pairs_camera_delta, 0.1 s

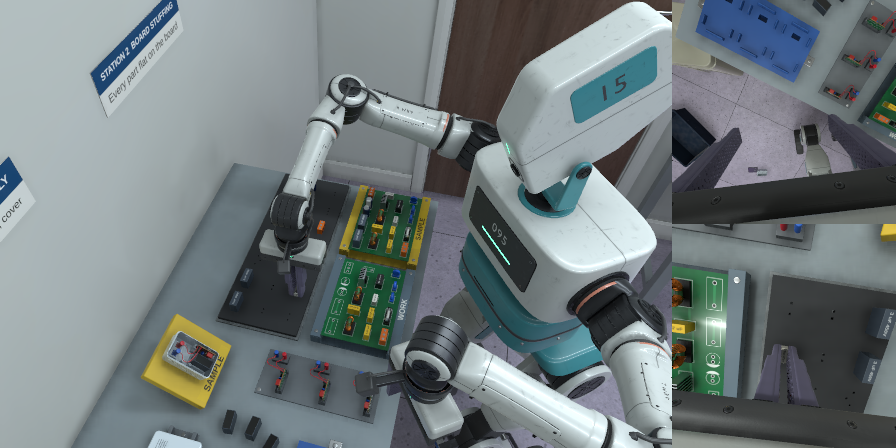R -88 146 1228, 0 66 75, -97 -20 17, 9. L 120 318 850, 0 66 75, -34 -71 62, 128. Base. Camera 1040, 0 -66 -75

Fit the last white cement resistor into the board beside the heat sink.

R: position x=+5 y=-16 z=-17 rotation rx=-0.1 ry=-1.5 rz=-1.7 grip=-2 | L: position x=+0 y=+0 z=+0 | base forward=+0 left=+0 turn_left=+0.0
